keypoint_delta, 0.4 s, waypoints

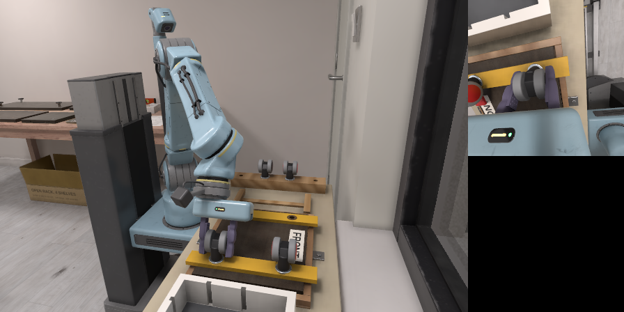R -64 336 465, -13 87 -47, -97 0 26, 38. Camera 388, -1 33 94, 100 4 0

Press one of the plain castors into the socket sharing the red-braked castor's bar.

R499498501517500494487501502
